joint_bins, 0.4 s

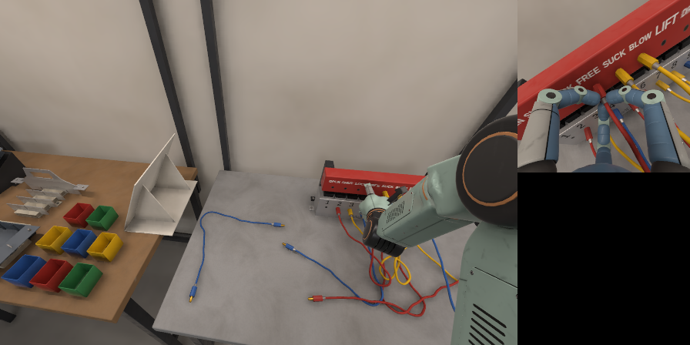R joints 5 29 128 14 -50 140, 593 -95 1027, 89 -25 -38, -46 -48 -75, 9, tips 0 -14 130, 11 6 134, -10 6 134. Torso joints 305. Base. Camera 55 222 1565, 74 11 -66, 14 -99 0

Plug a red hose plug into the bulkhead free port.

128 128 127 128 128 128 58 128 121 130 139 134 132 117 134 132 128 128 128 128
